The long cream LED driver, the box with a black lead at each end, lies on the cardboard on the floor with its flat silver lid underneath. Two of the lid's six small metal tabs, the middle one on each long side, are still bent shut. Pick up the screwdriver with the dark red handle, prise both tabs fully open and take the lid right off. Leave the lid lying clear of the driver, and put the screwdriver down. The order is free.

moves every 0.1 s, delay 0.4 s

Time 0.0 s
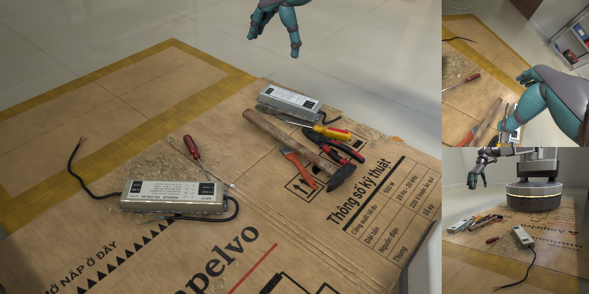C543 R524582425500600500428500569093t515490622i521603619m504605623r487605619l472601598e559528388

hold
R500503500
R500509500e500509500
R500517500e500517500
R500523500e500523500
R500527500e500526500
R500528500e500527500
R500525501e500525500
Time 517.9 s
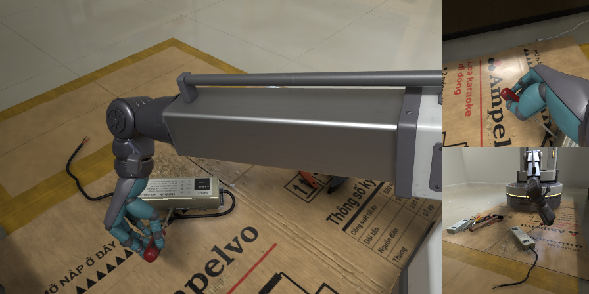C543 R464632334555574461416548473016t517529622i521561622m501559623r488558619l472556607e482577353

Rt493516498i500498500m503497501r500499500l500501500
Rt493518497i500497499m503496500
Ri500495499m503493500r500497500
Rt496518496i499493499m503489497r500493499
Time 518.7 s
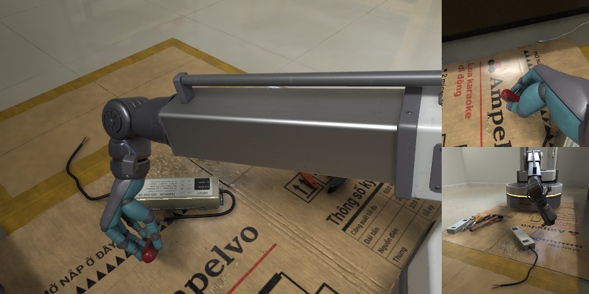C543 R464632333555574461416548473018t512529624i521561623m504562626r487562621l472557608e481576353

hold
hold
Rt498521496i499509502
Rt498520496i499513502
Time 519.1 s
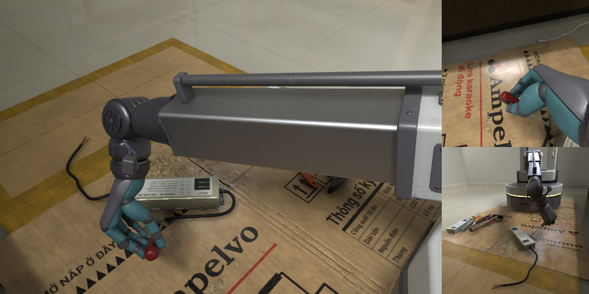C543 R464632333555574461416548473017t511524626i521555621m507556623r487557620l472557608e481576353

Rt498519497i498513502
Rt497516497i500506501m499490495
Ri501497499
Rt496516497i501493499
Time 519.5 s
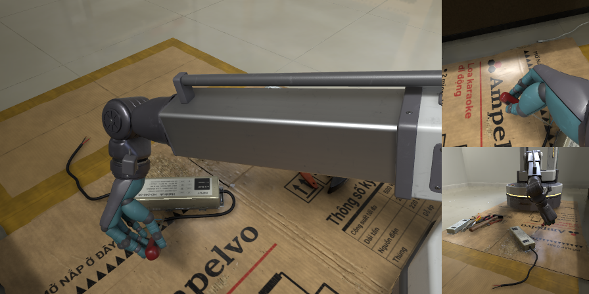C543 R464632333555574461416548473018t511524626i521558622m508557623r487557620l472557608e481576353

hold
hold
hold
hold
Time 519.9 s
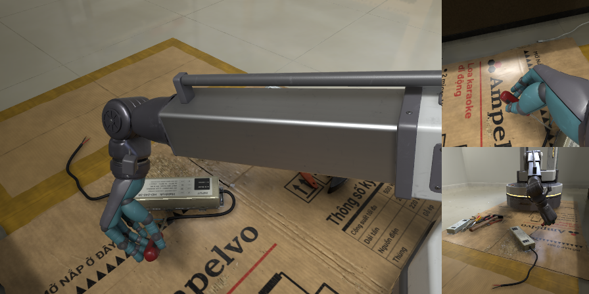C543 R464632333555574461416548473021t512524627i521564623m508557623r487556620l472557608e481576353

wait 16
R500495500
R500491500500500501500
R501491501500502504500
R503495501501504508500
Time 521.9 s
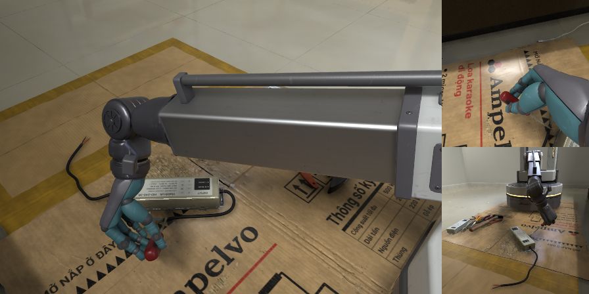C543 R464632333555574461416548473020t511524627i521560622m508556623r487556620l472557608e481576353

R505498501501506512500
R505499501501507515500
R506499501501508516500
R506500501501509517500
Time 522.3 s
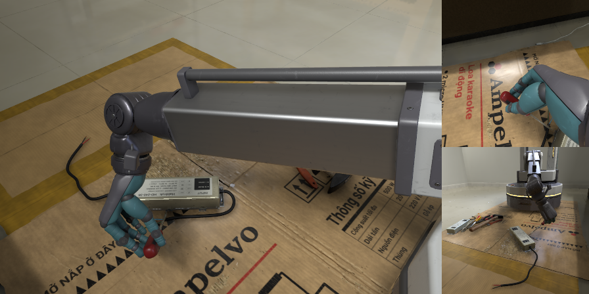C543 R464629333549577460413543476020t511524627i521560622m508556623r487556620l472557608e485574353

R506501501501509517500
R506500501502508517500
R506501500501508516500
R506501501501509516500
